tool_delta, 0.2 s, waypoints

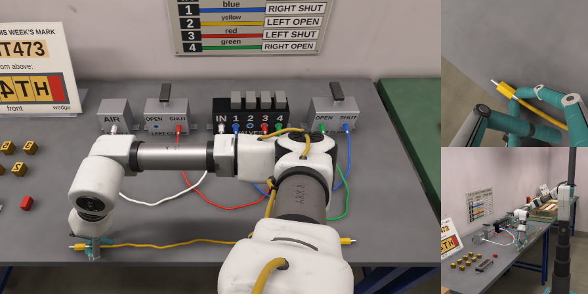R -336 722 281, -39 92 0, 92 39 1, 35, tips 0 53 154, 8 4 200, -9 4 200. Base. Camera 1594, -1 78 63, 100 2 0

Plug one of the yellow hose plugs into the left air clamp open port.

R518492463500507517485t500500500i489499496m510500497 B500500500
